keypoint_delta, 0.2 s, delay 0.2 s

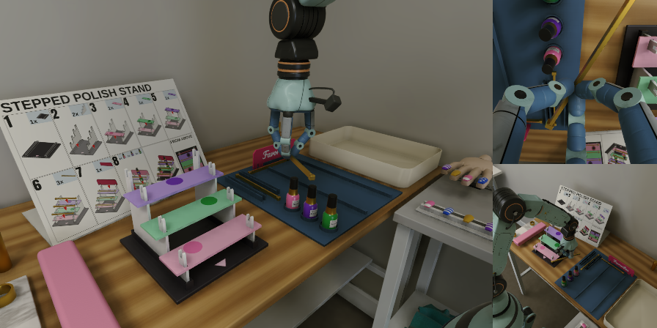R 89 229 590, 1 100 0, -97 1 -24, 0, tips 0 -9 146, 5 5 144, -6 6 144. Base. Camera 393, 0 40 92, 100 -1 0

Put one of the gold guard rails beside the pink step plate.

R441515426503500484494500507t500514492i485489489m515489489
